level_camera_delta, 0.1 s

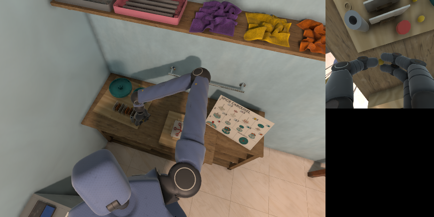R -169 1310 591, 0 100 3, 69 -2 72, 4, tips 0 -15 158, 15 11 160, -15 11 160. Base. Camera 1371, 0 88 48, 100 0 0

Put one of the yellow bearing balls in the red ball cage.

R559488485499500500497t500502499i500500500m500499499 B500500500
